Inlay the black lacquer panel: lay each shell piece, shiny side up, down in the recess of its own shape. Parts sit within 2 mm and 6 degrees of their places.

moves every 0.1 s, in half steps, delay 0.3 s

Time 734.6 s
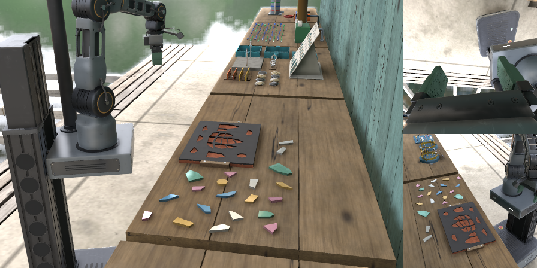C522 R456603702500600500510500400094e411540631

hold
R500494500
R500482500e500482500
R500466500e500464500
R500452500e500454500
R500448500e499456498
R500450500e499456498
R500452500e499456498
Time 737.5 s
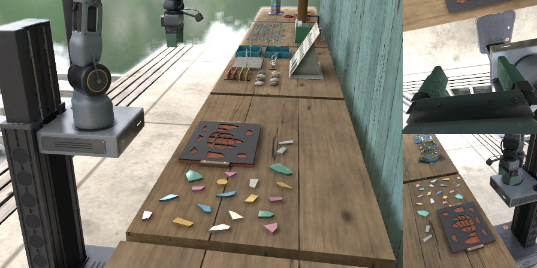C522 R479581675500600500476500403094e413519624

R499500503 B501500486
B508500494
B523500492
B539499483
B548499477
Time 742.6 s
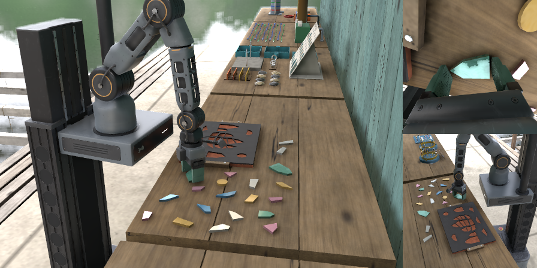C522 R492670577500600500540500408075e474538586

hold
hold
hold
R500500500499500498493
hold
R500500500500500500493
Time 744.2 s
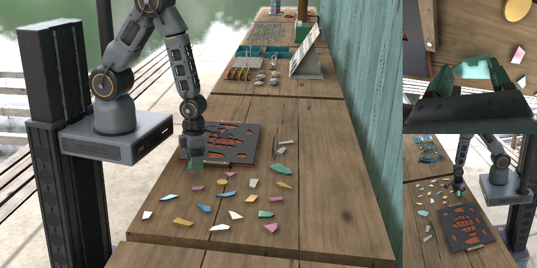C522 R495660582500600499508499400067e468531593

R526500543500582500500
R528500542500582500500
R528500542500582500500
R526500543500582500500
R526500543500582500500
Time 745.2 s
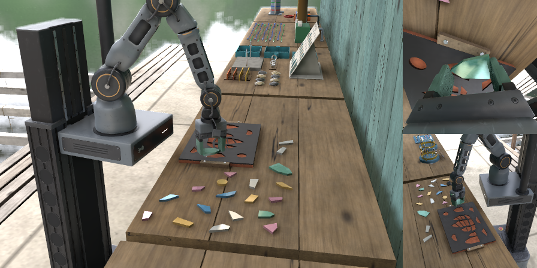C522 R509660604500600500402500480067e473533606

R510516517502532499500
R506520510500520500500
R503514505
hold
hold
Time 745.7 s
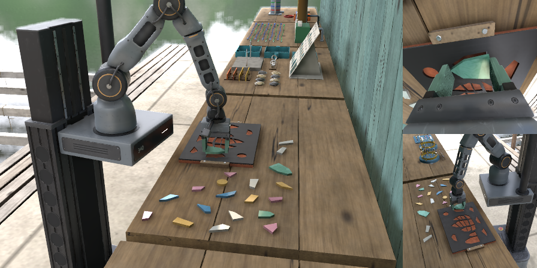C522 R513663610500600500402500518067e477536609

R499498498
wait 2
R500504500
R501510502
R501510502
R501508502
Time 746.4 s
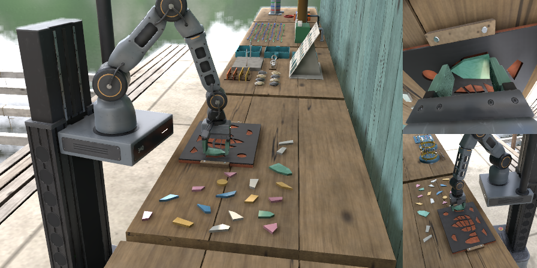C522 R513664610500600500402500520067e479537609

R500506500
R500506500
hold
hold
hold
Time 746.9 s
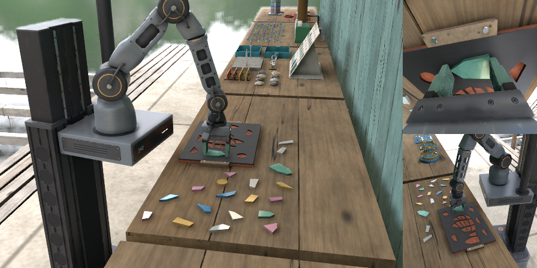C522 R513667611500600500402500520067e480539610

R500500500500502500510
R500500500500502500508
R500500500500500500500
hold
hold
hold
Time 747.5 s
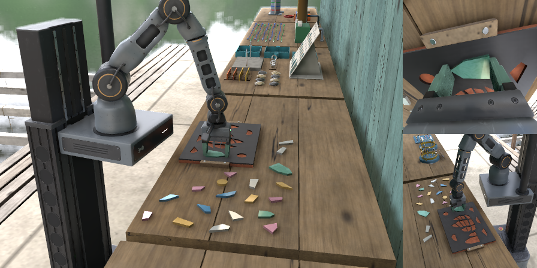C522 R513667611500600500402500521067e480539610

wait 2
R500492500
R501484497
R499476487500496500500
R496474470500492500493
R491480440500486500500
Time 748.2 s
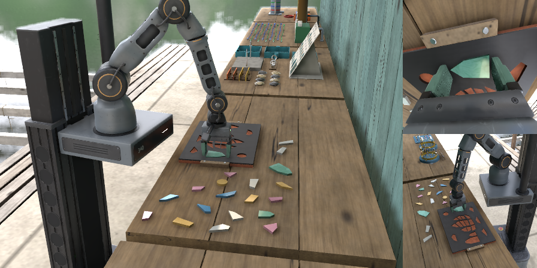C522 R514666611500600500402500521075e479538610

R488490411500480500500
R487496391500474500493
R486498382500470500500
R485500376500470500493
R485502373500470500500
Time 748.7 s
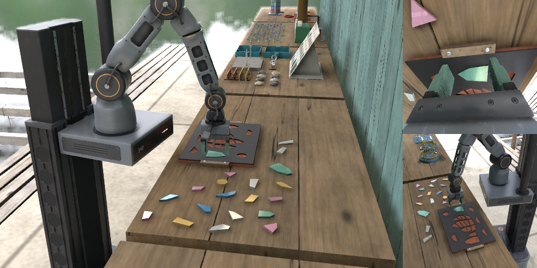C522 R512661596500600500400500509064e475535599

R486502375500470500493
R485500376498468501500
R485500376498468501493
R486500377498470501500
R487502384500472500497
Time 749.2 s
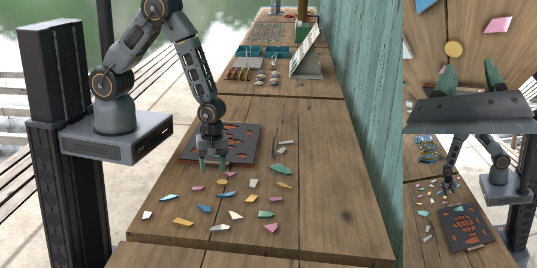C522 R507661564500600501402501482049e471537582

R487502395499474498500
R491506412497478499500
R493510431498484501500
R496516455498490501500
R498520478
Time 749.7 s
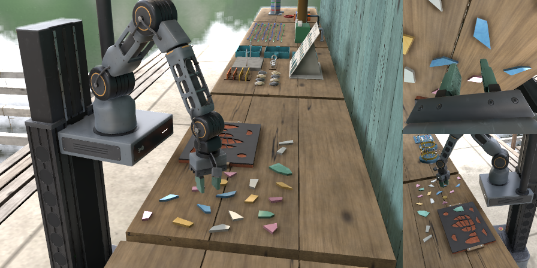C522 R504661537500600501408501460039e468542569

R499514491500498500500
hold
hold
R499500503
R501502502500500500493
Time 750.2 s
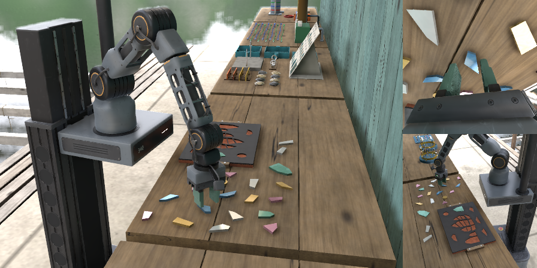C522 R502665526500600500412500452039e469547563

R498512501
R497520499
R497522499
R499516498
R500512500
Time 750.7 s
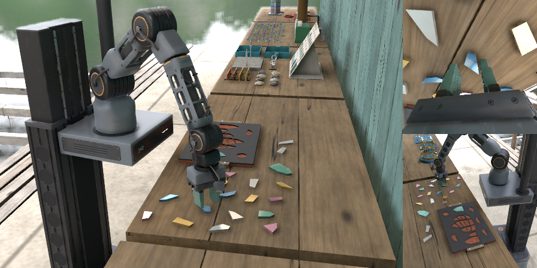C522 R502666526500600501412500452032e469548562

R500508500
hold
hold
R502500499500500500493
hold
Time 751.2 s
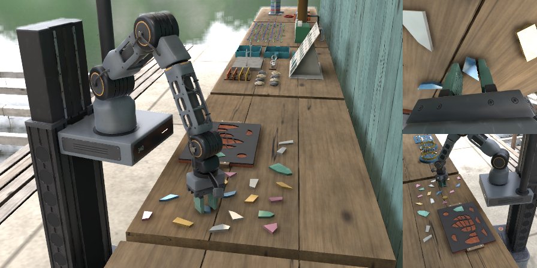C522 R502670526500600501412500452032e470550561

R500500500
hold
R500500500500500500493
R500500500
R500500500500500500493
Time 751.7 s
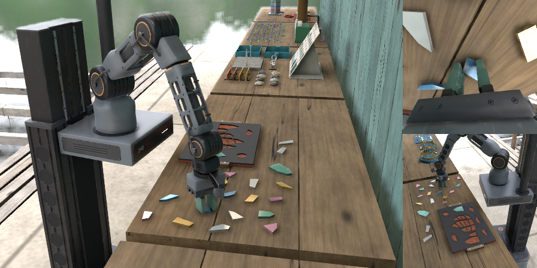C522 R502670526500600501412500452025e470550561

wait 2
R499478503
R500458512500504500500
R499448540500512500500
R498454574500520500500
R497472603498526501500
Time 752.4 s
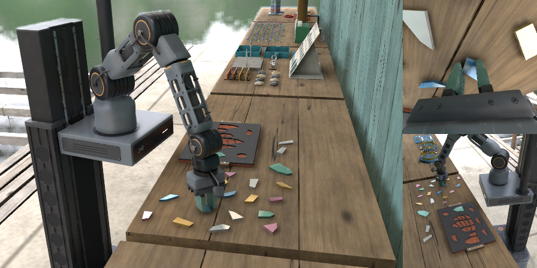C522 R502666527500600500412500453024e469547563

R494490621500530500500
R493500626500532500500
R493500626500532500500
R491500627502532499500
R491500627502532499500
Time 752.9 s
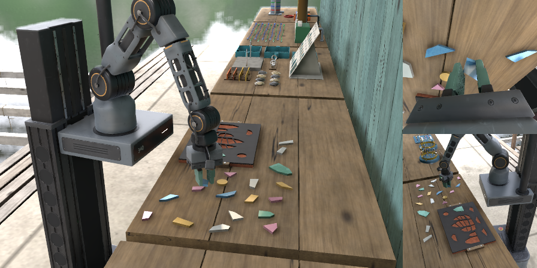C522 R501660553500600499403500474024e468536578

R490500628501532502500
R487500628501532502500
R484500627502532499500
R483500625502530499500
R484500615502528499500
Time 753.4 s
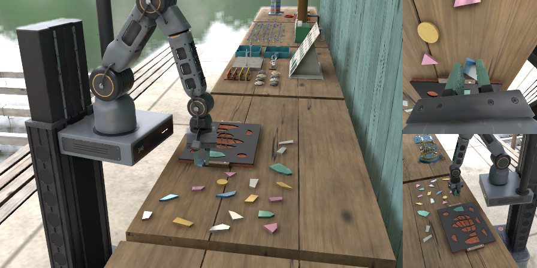C522 R499660586500600499400500503024e469531596

R485502605501526502500
R486508588502524499500
R487514571502518499500
R492520545501512502500
R497524523501506502500
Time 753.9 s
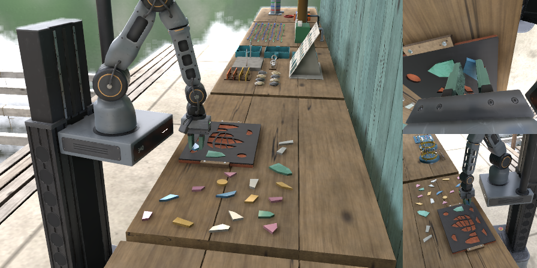C522 R495660615500600499404500527024e468530612

R500518507
hold
hold
R501504502
R501510502
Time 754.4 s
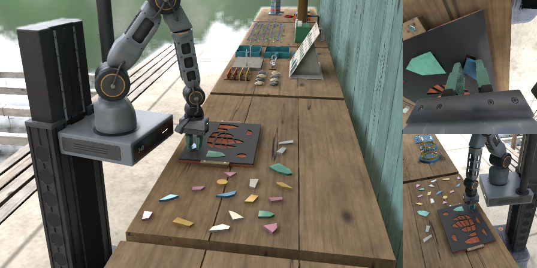C522 R494664621500600500406500533024e472533617

R501512502
R500510500
R500506500
R500504500
hold
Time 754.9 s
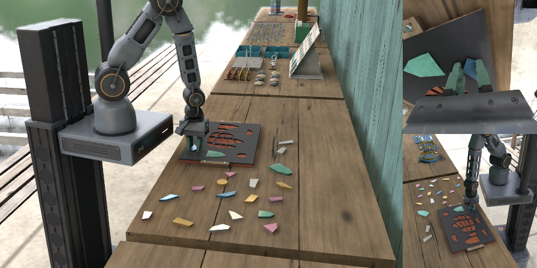C522 R494666622500600500406500533024e474534618

R500502500
hold
hold
R500500500500500500510
R500500500500500500508
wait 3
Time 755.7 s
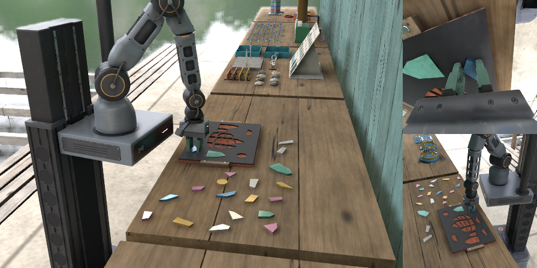C522 R494667622500600500406500533024e475535618

hold
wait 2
R500492500
R501482497
R504474488
R511472472500500500515
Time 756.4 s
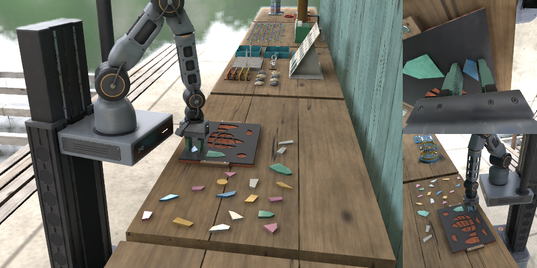C522 R494667622500600500406500533032e474535618

R523480441
R534490414500502500500
R542496392
R545500383500502500500
R546500380
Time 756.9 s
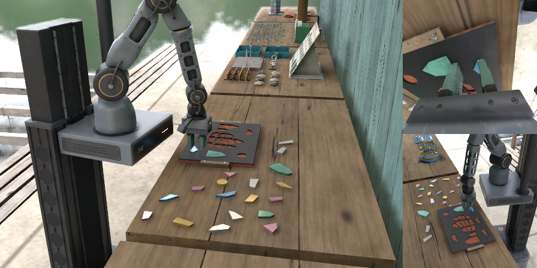C522 R498661611500600500406500533032e471531609

R547502382
R546502387497502499500
R540502398
R534504414500502500500
R525510430500502500500
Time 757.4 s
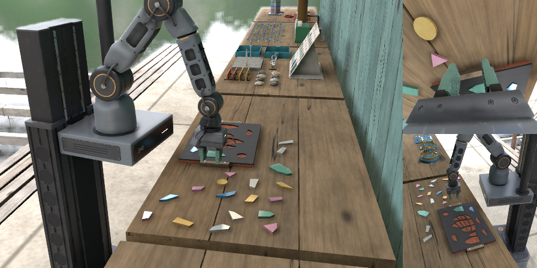C522 R509661583500600501406500534046e473534595

R517518455
R509520476
R505514492
hold
hold
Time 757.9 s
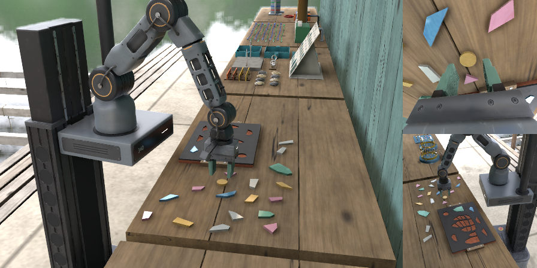C522 R516664565500600501407500536047e477541583

R498500501
R498500501500502500493
R500502500500510500500
R500506500500518500500
R500512500500520500500
R500516500500514500500
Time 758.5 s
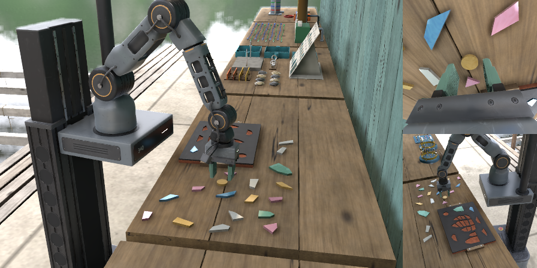C522 R516665565500600500407500537047e478542583

R500518500
R500516500500502500500
R500512500
R500508500
hold
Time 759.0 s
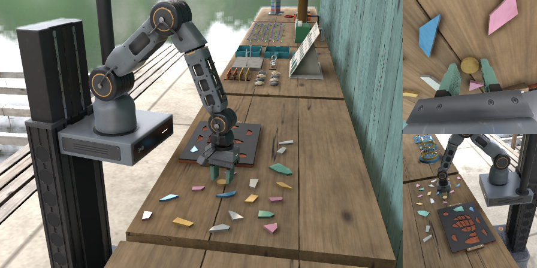C522 R516668565500600500412500547040e479544582

hold
R500500500500500500493
hold
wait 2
R500500500500500500493
hold
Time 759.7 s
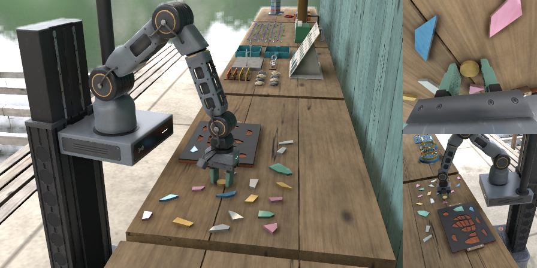C522 R516670565500600500412500548040e481545582

R500500500500500500493
hold
hold
R502476503
R506454513
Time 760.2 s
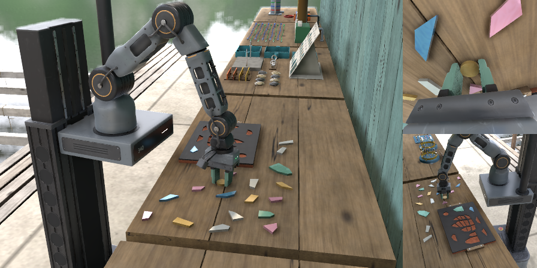C522 R516670565500600500412500548033e481545582

R520446544500496500500
R535458580500492500500
R549476606500490500500
R553492617500490500500
R552500618500490500500
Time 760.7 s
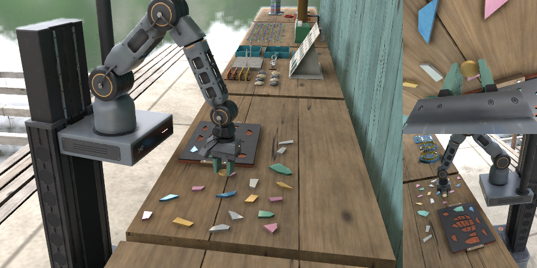C522 R520661573500600500411500545033e477539589

R549502611500490500500
R541506594502492499500
R533512573502494499500
R522520547
R511524526
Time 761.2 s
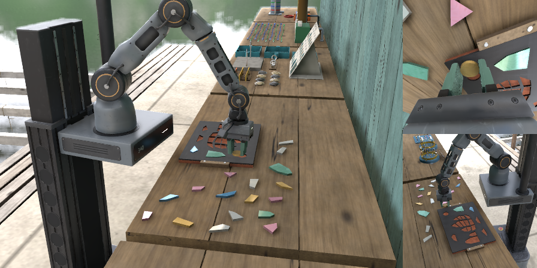C522 R533660602500600499407500537033e483542605

R504518510
R501506502500498500500
hold
hold
R500506500
